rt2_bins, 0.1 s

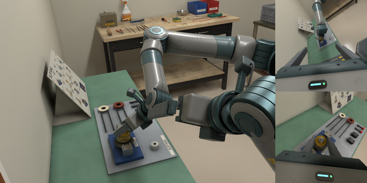R 660 -335 97, 35 -61 -71, -87 -50 0, 51. L 615 23 348, 2 -83 -56, -88 25 -40, 128. Base. Camera 863 439 685, -30 -83 -47, -92 38 -8

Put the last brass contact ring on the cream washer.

0 128 128 128 128 128 128 133 128 128 128 128 128 128 0 128 128 128
